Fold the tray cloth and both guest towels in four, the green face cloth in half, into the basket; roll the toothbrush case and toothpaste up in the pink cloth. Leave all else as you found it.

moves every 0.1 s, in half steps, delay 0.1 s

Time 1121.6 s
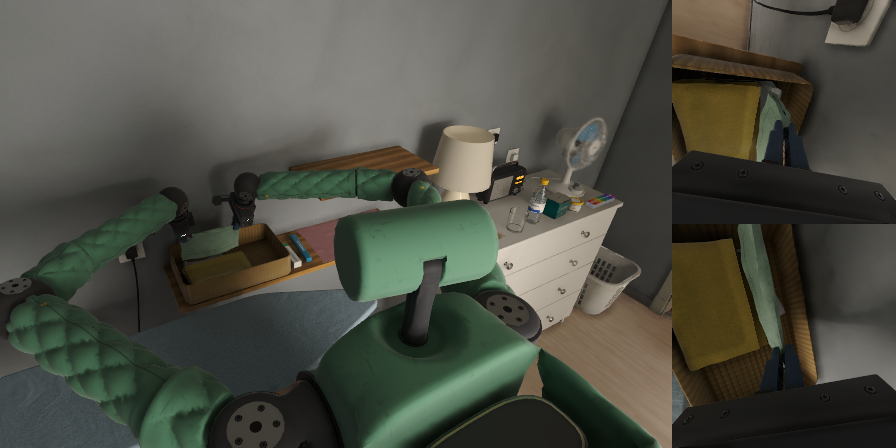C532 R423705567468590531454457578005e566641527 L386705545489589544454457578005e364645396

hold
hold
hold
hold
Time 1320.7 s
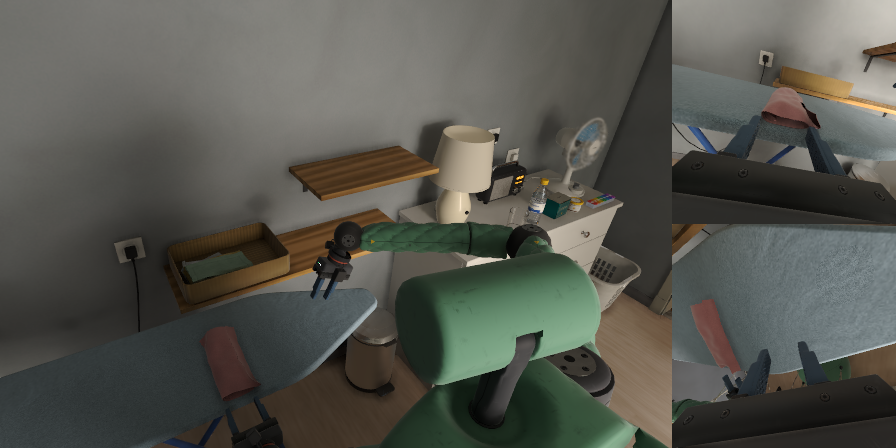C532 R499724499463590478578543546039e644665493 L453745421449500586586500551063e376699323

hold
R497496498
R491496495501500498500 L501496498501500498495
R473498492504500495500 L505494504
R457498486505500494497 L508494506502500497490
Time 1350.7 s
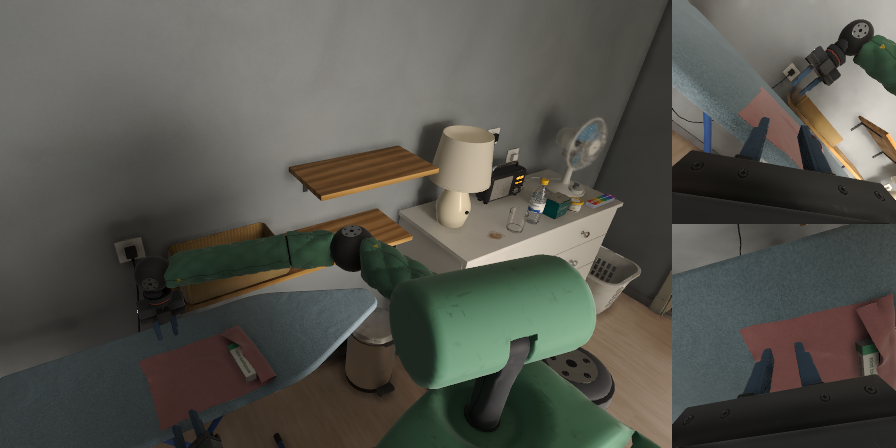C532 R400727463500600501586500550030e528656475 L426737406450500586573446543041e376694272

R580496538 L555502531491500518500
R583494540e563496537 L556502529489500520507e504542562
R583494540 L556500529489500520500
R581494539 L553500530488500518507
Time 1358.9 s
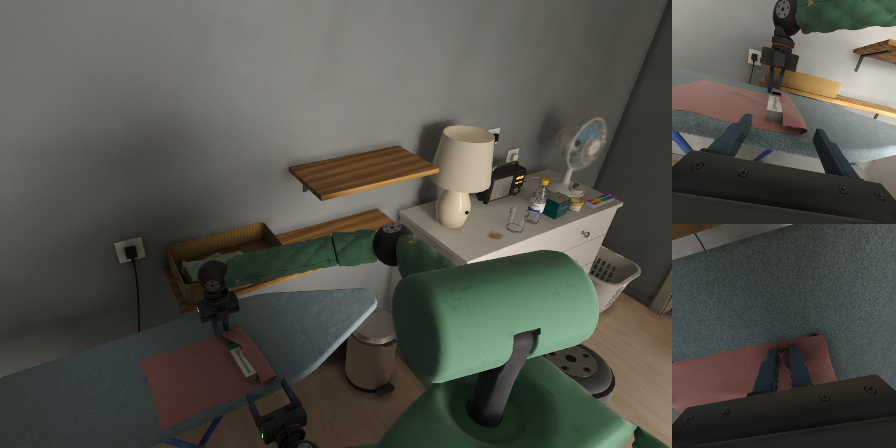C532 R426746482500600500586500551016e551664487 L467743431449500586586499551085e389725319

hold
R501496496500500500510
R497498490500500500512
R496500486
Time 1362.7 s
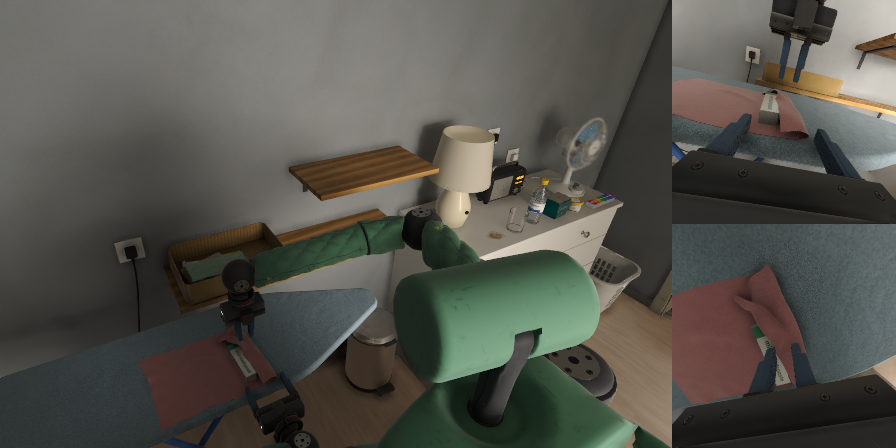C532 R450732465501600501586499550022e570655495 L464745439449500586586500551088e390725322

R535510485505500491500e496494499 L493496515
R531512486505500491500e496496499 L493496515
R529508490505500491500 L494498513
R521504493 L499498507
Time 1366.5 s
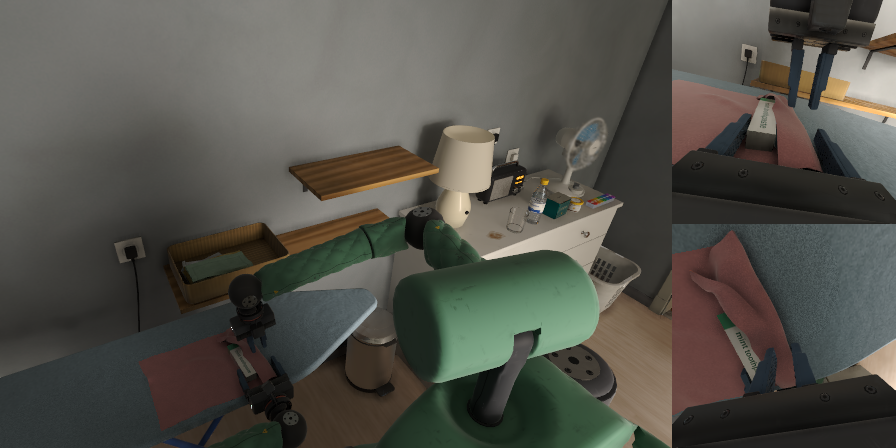C532 R458739462509599505586490550022e571655495 L457745452450500586586500550088e389722327

hold
hold
hold
hold
hold
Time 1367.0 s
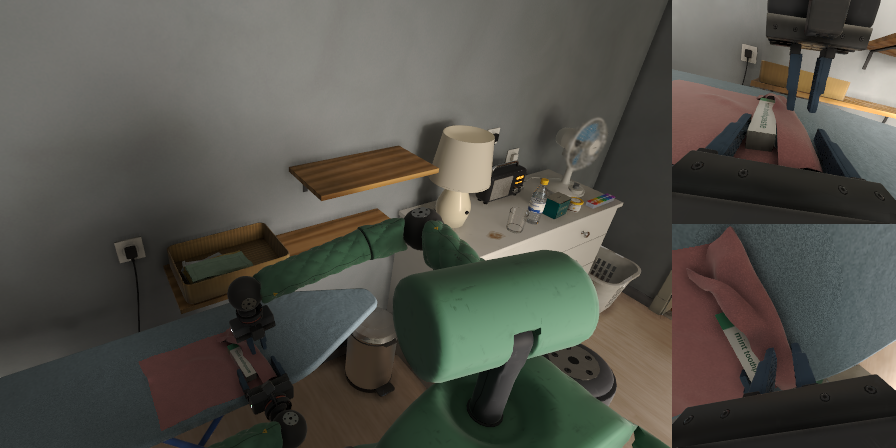C532 R458740461509599506586489550022e570655495 L457745452450500586586500550088e389722327

R503498500
hold
R503500500
R503500500
R503500500
R503500500
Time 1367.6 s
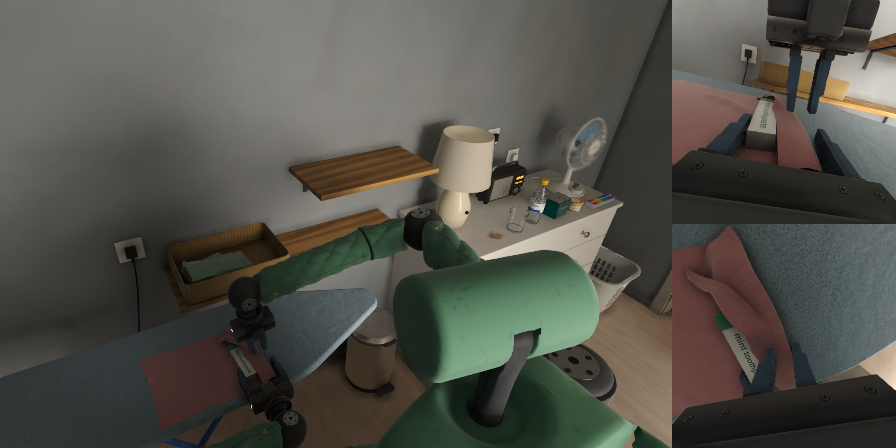C532 R458740461510599505586489550022e570655495 L457745452450500586586500550088e389722327

hold
R501500498
R498500496
R495500493
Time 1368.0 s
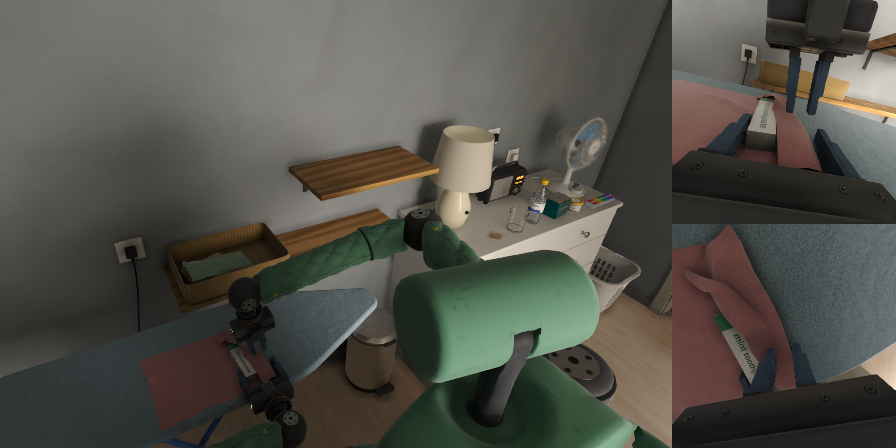C532 R458741461510599505586489550022e570656495 L457745452450500586586500550088e389722327

R493500492
R492500494
R492498494
R492498494
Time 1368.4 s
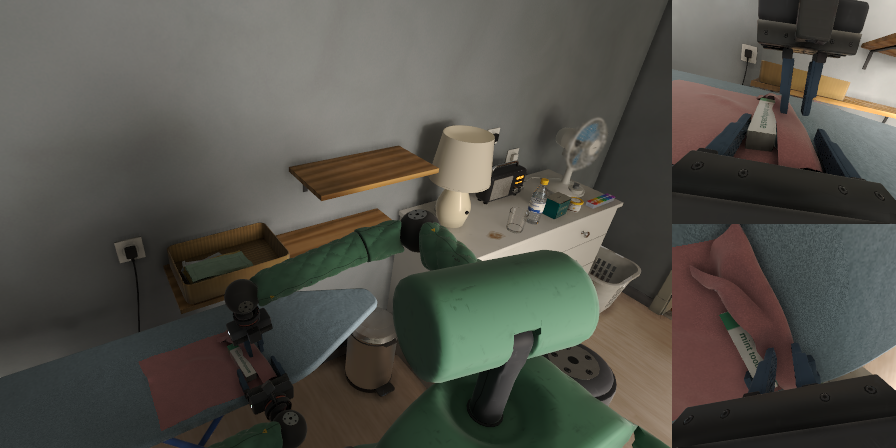C532 R456741460510599505586489550022e568656494 L457745452450500586586500550088e389722327

R493500492
R493500492
R492500494
R494500495
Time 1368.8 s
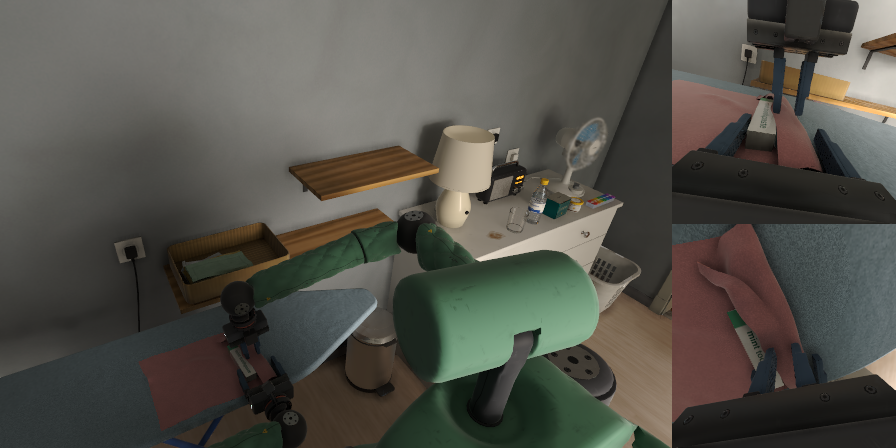C532 R453742459510599505586489550022e565657493 L457745452450500586586500550088e389722327

R495500493
R493500492
R491500493
R491500493
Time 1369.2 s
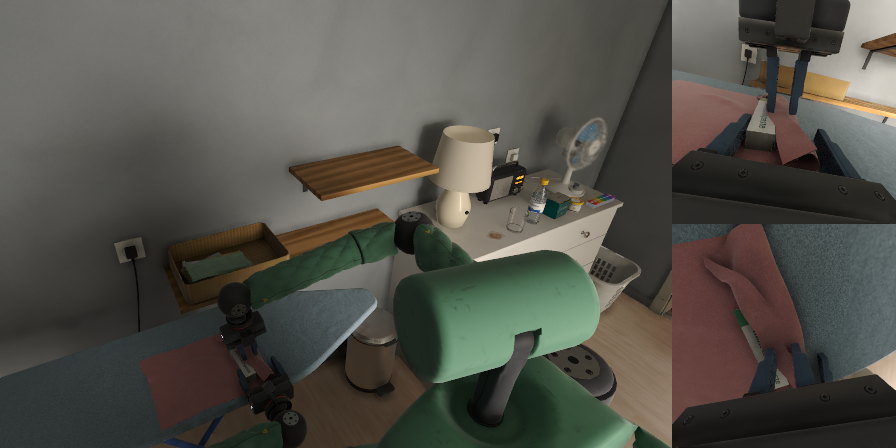C532 R451742458509599505586489550021e564657493 L457745452450500586586500550088e389722327

R492500494
R492500494
R492500494
R493500492
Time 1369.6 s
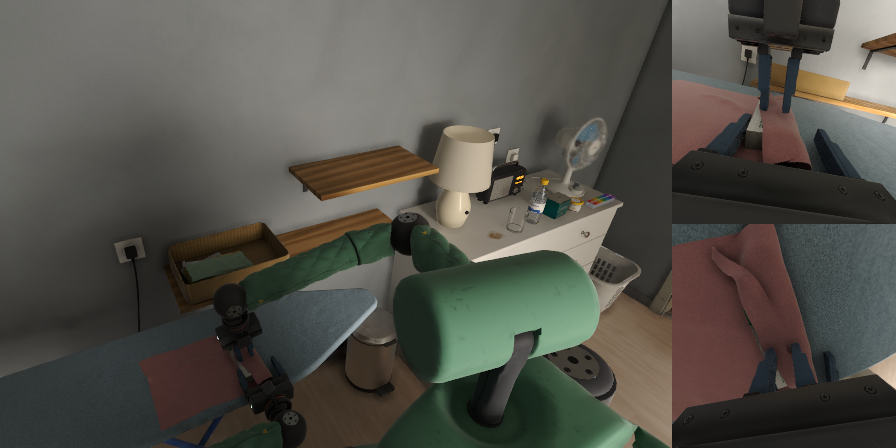C532 R449742456509599505586489550021e561658492 L457745452450500586586500550088e389722327

hold
hold
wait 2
L501496498500500500495
L500496497
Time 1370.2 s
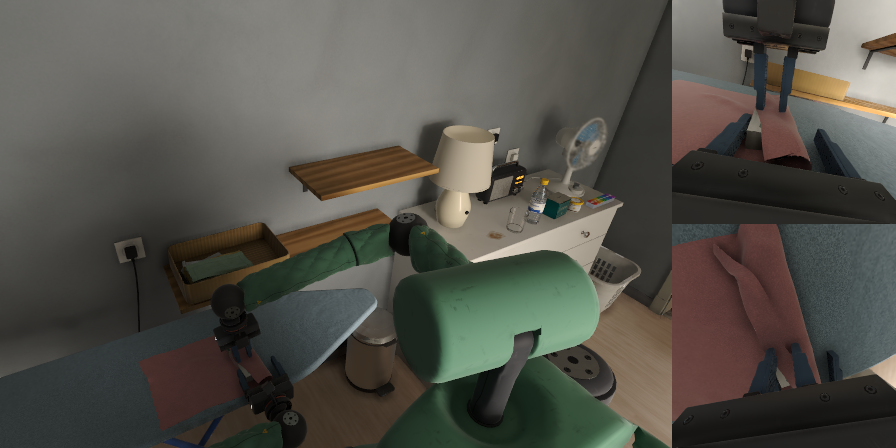C532 R448742456509599506586489550021e560658491 L457745452450500586586500550088e389722327

L500496497500500500490
L498498496
L498496496500500500495
L497496498
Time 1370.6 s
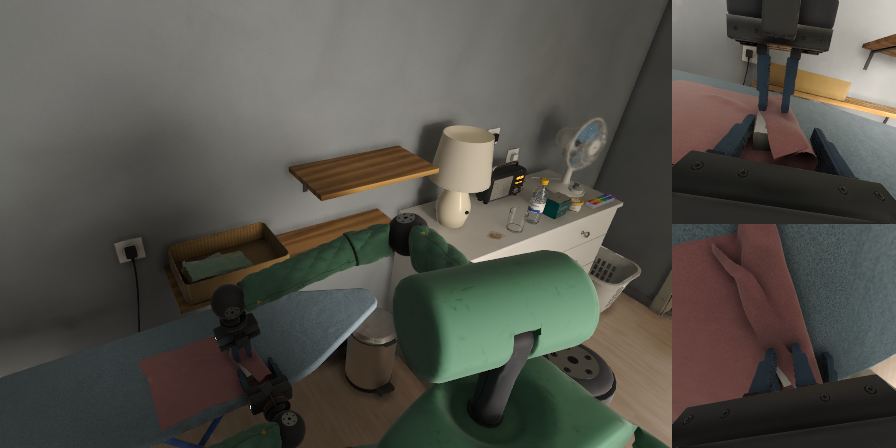C532 R448742456509599506586489550021e560658491 L456745452450500586586500550073e388722326

L498496499500500500494
L498498496
L498498496500500500495
L498496496
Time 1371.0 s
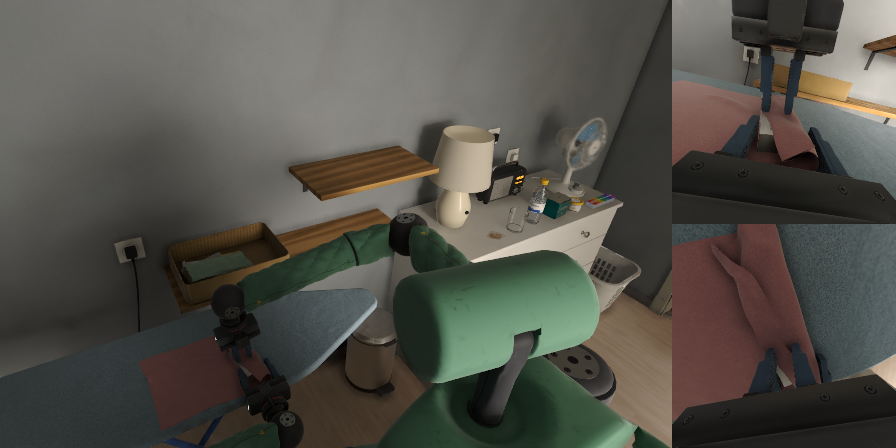C532 R448742456509599505586489550021e560658491 L455745451449500586586500551062e388721325

L500496497
hold
L501498498
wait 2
L501496498500500500495
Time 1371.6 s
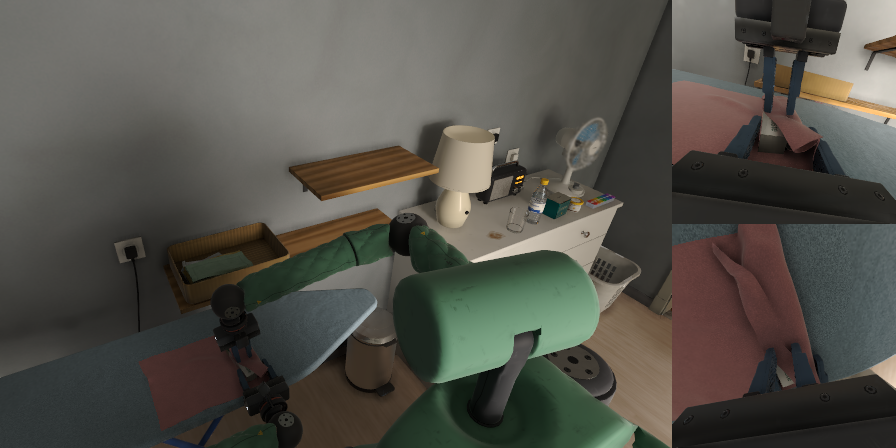C532 R448742456509599505586489550022e560658491 L454745451449500586586500551062e387721324

hold
hold
R501500498500500500497 L503498500500500503495
hold
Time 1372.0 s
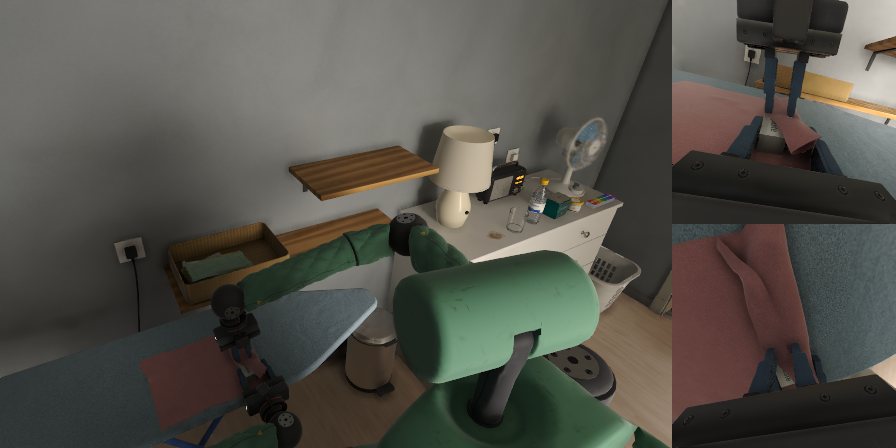C532 R448742456509599505586489550022e560658491 L454744451449500586586500551060e387721324

L504498501500502500500
R504500498 L504498501500502500495
L504498501500502500500
hold
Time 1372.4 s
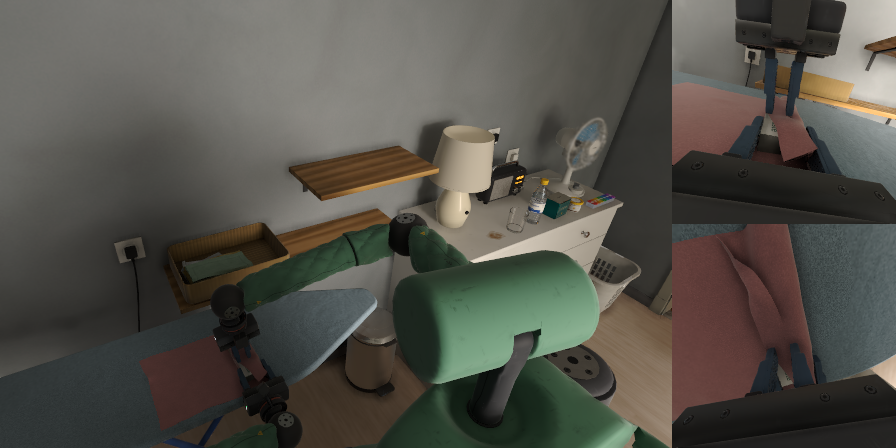C532 R448742456509599505586489550019e560658491 L454744451449499586586500551056e387721324

hold
hold
hold
hold
hold
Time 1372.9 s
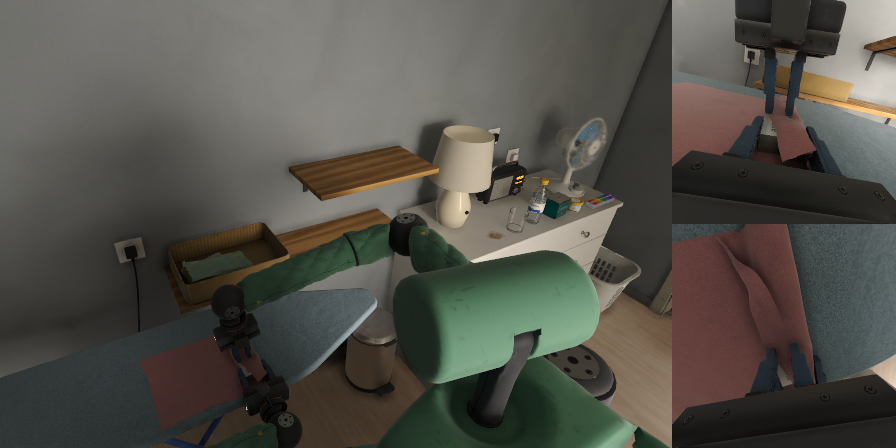C532 R448742456509599505586489550019e560658491 L454744451449500586586500551056e387721324

hold
hold
hold
hold
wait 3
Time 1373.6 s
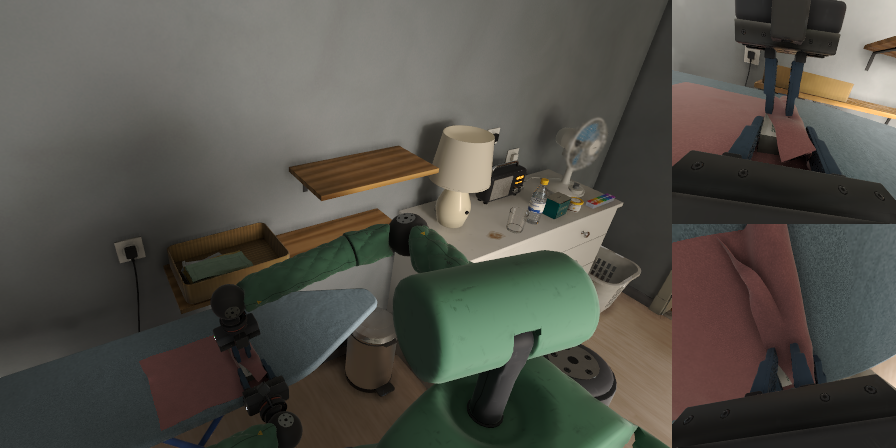C532 R448742456509599505586489550019e560658491 L454744451449500586586500551056e387721324

hold
hold
hold
hold
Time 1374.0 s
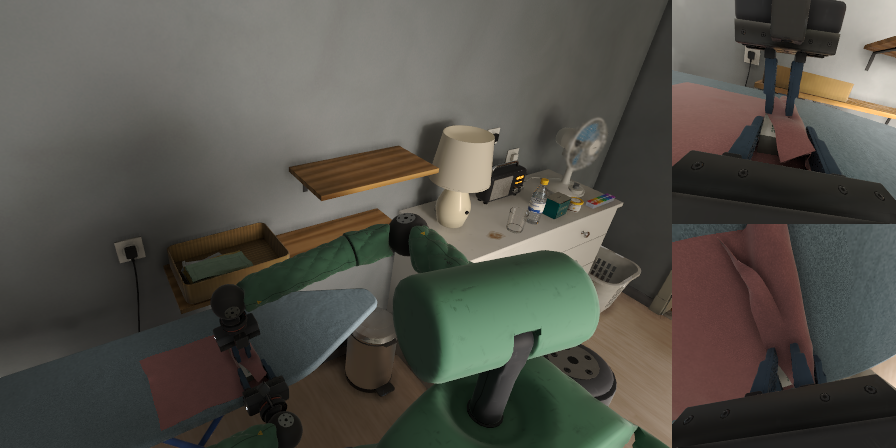C532 R448742456509599505586490550019e560658491 L454744451449500586586500551056e387721324

hold
hold
hold
hold
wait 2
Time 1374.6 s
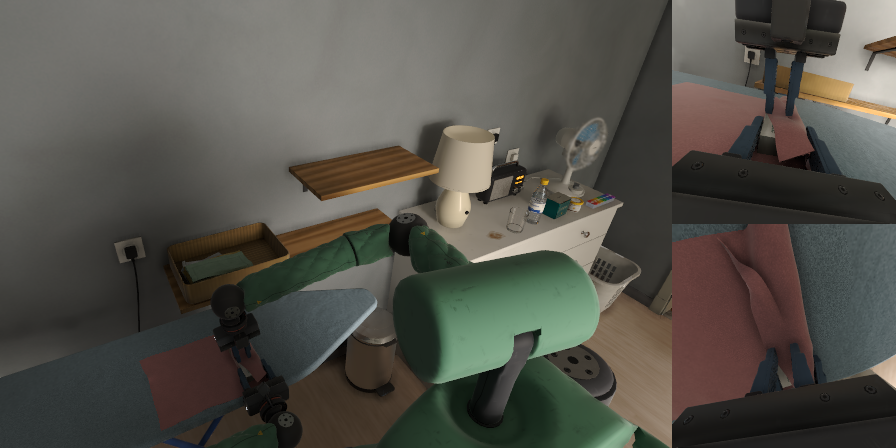C532 R448742456509599505586490550019e560658491 L454744451449500586586500551056e387721324

hold
hold
hold
hold
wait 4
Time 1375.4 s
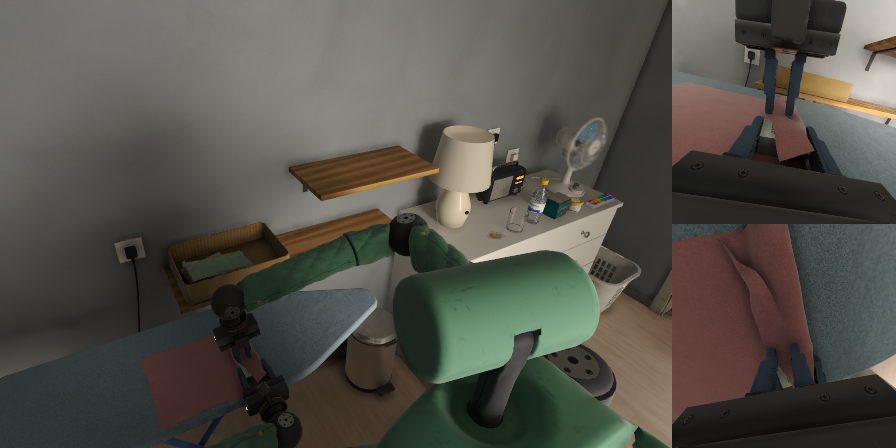C532 R448742456509599505586490550019e560658491 L454744451449500586586500551056e387721324

hold
hold
hold
hold
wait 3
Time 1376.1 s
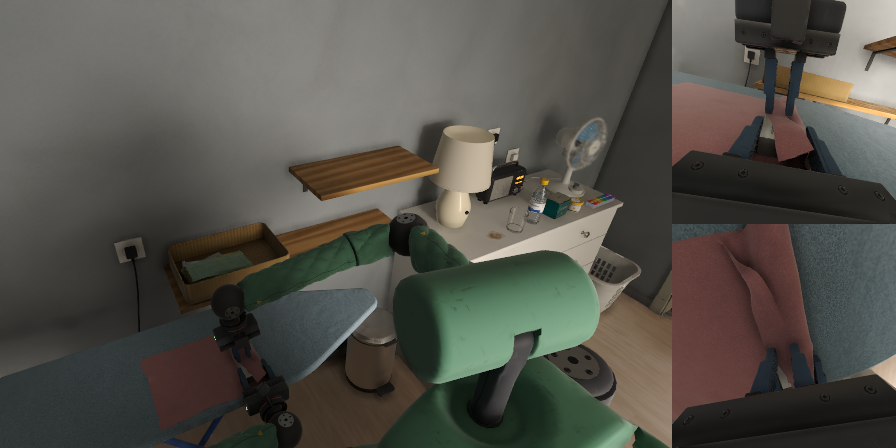C532 R448742456509599505586489550019e560658491 L454744451449499586586500551056e387721324

hold
hold
hold
hold
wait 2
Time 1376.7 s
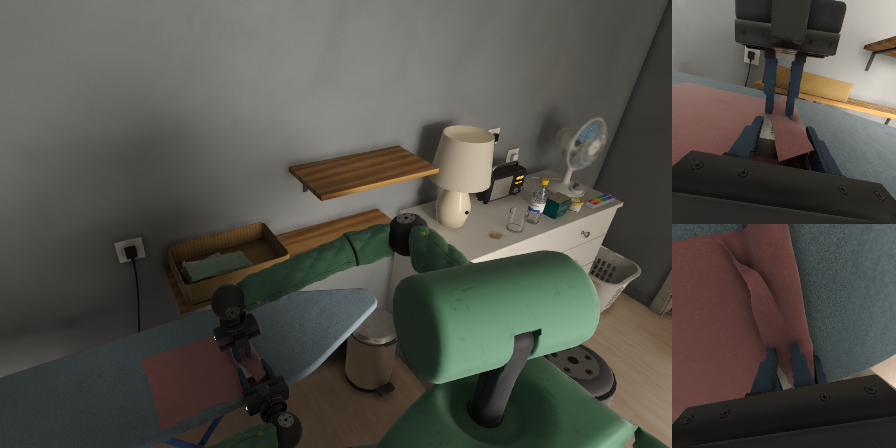C532 R448742456509599505586489550019e560658491 L454744451449499586586500551057e387721324

hold
hold
hold
hold
hold
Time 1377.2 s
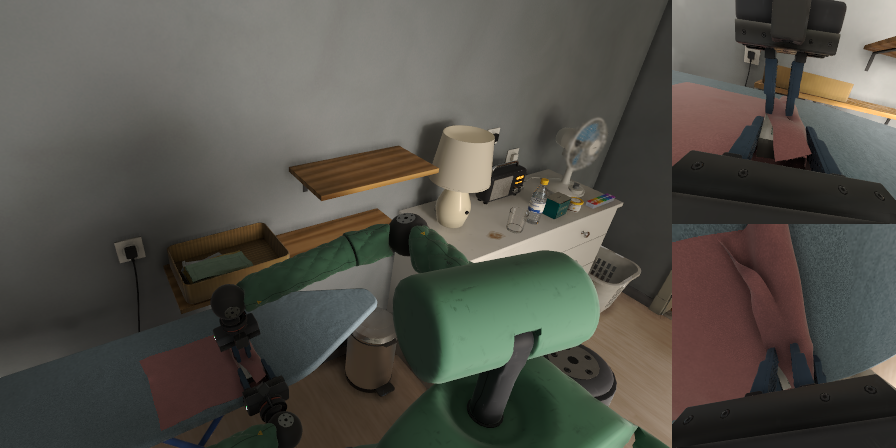C532 R448742456509599505586489550019e560658491 L454744451449499586586500551056e387721324

R503496500
R503490500
R503480500
R504470498
R506464499
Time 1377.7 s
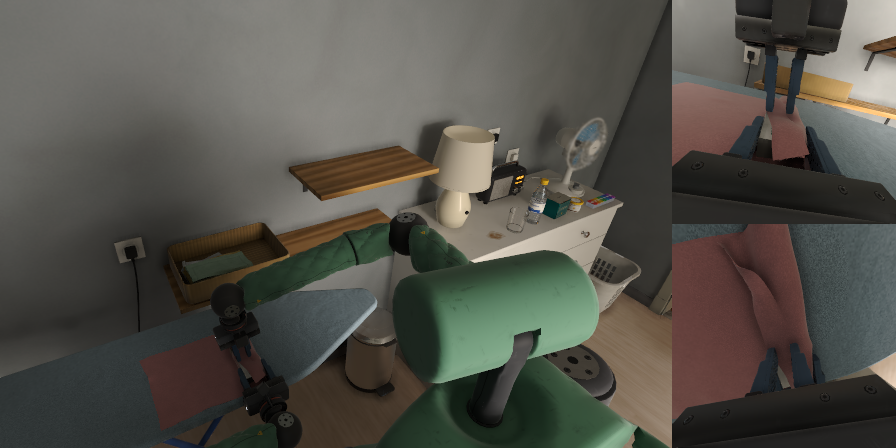C532 R448741456509599505586489550019e560657491 L454744451449499586586500551056e387721324

R508460503
R511464512
R519466521
R532472533
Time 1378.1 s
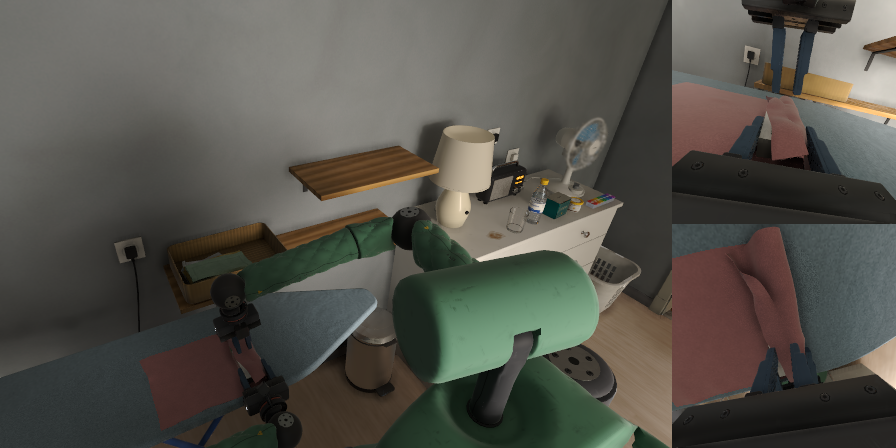C532 R449733457509599506586489550019e562653492 L454744451450499586586500550056e387721324

R544476545
R552480554
R555482559
R555484559
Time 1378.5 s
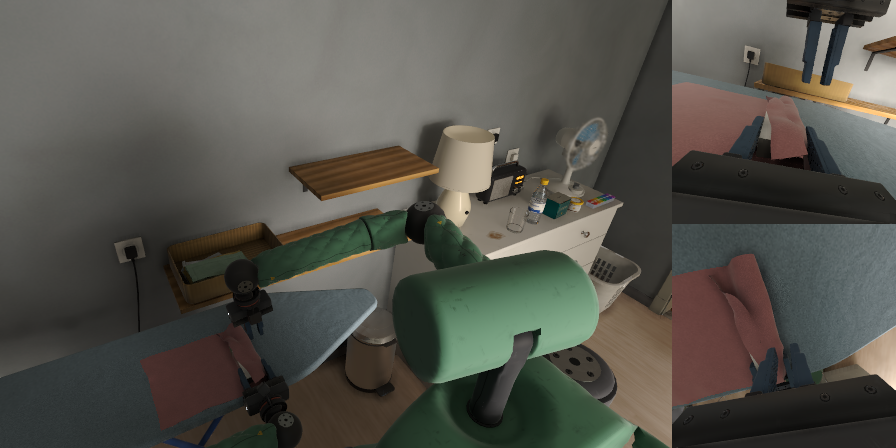C532 R457728466509599505586489550019e573650495 L454744451450499586586500550056e387721324

R555484559
R552484554e549492509
R545486546e539494506
R532490533e527500504
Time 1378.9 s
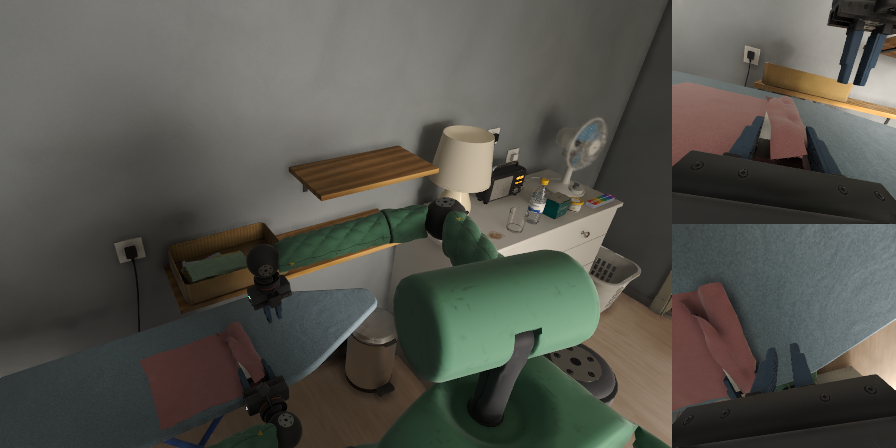C532 R470725480509599505586489550019e589647498 L454744451450500586586500550056e387720324

R521496522e514506501
R511494512 Le497498508
L501498498500500500505
hold
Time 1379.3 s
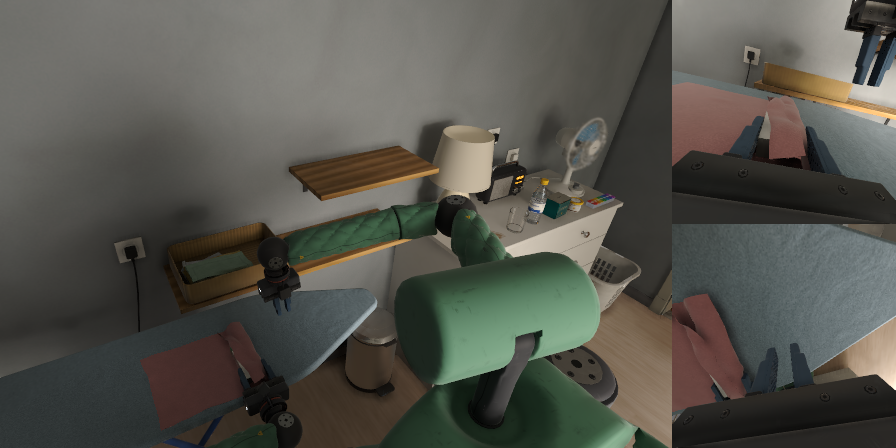C532 R473724484509599505586489550019e592646499 L454744451450499586586500550056e387720325

hold
hold
hold
hold
